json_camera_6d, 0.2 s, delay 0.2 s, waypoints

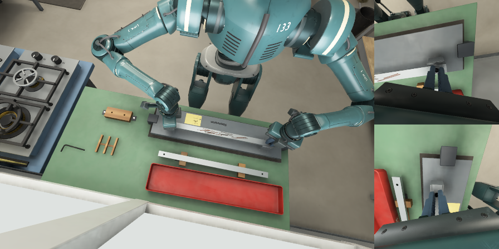R -73 -8 721, -6 35 93, -9 -93 35, 9. L 350 76 717, -6 36 93, 83 54 -15, 9. Base. Camera 770, 6 -35 -93
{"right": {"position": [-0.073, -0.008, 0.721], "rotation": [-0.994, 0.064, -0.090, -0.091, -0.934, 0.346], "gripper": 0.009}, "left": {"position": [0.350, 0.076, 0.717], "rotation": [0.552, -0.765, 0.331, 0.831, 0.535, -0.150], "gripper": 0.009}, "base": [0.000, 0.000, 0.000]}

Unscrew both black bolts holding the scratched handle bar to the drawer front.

{"right": {"position": [-0.073, -0.008, 0.720], "rotation": [-0.535, 0.779, -0.329, -0.843, -0.519, 0.143], "gripper": 0.000}, "left": {"position": [0.349, 0.075, 0.717], "rotation": [-0.322, -0.890, 0.322, 0.944, -0.278, 0.176], "gripper": 0.000}, "base": [0.000, 0.000, -0.001]}
